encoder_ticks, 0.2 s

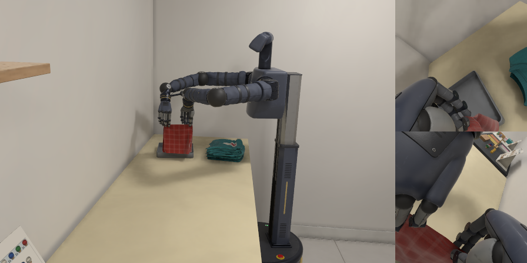R joints 89 16 -98 64 -57 58 124, 597 16 218, 0 0 -100, -3 100 0, 0, tips 18 42 123, 21 57 126, 4 55 125, -12 50 121, -27 52 109. L joints 87 35 -94 104 101 -50 -25, 468 12 218, 0 0 -100, -3 100 0, 0, tips 16 -45 122, 23 -56 126, 4 -54 125, -12 -50 122, -28 -51 110. Torso joints 760. Base. Camera 510 2188 726, -4 -97 -24, -100 3 3
3064,2235,931,2773,1403,2708,3463,0,18,42,123,21,57,126,4,55,125,-12,50,121,-27,52,109,3037,2446,974,3231,3192,1477,1766,0,16,-45,122,23,-56,126,4,-54,125,-12,-50,122,-28,-51,110,760,0,0,2048

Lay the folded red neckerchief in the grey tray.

3077,2238,934,2778,1406,2716,3471,0,18,66,111,20,40,118,5,48,121,-12,48,120,-27,52,109,3049,2448,980,3235,3202,1468,1771,0,19,-67,111,20,-40,118,4,-48,121,-12,-50,121,-28,-51,110,735,0,0,2048
